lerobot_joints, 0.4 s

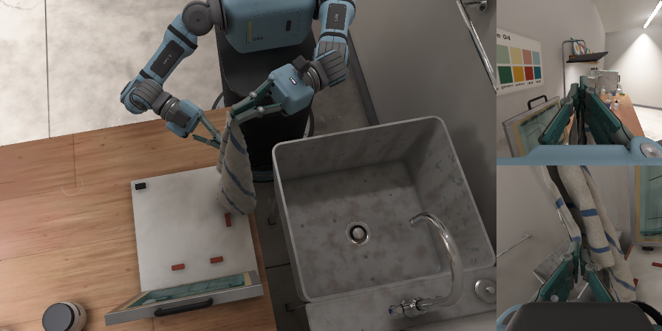R joints 44 49 118 87 -65 22, 474 -204 271, 69 71 -15, 60 -68 -42, 2. L joints 102 -21 46 56 -54 155, 534 -166 540, 40 -89 21, -91 -41 0, 2. Torso joints 206. Camera 909 -213 1276, -35 5 -94, 18 98 -1
{"right_j1.pos": 44.5, "right_j2.pos": 48.9, "right_j3.pos": 118.0, "right_j4.pos": 86.5, "right_j5.pos": -65.5, "right_j6.pos": 22.4, "right_grip.pos": 1, "left_j1.pos": 101.6, "left_j2.pos": -21.2, "left_j3.pos": 46.4, "left_j4.pos": 56.4, "left_j5.pos": -53.8, "left_j6.pos": 155.4, "left_grip.pos": 1, "t1.pos": 206.3}

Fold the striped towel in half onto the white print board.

{"right_j1.pos": 49.8, "right_j2.pos": 54.7, "right_j3.pos": 109.0, "right_j4.pos": 92.3, "right_j5.pos": -70.8, "right_j6.pos": 3.4, "right_grip.pos": 0, "left_j1.pos": 104.0, "left_j2.pos": -19.9, "left_j3.pos": 42.3, "left_j4.pos": 61.2, "left_j5.pos": -56.1, "left_j6.pos": 152.4, "left_grip.pos": 0, "t1.pos": 206.4}
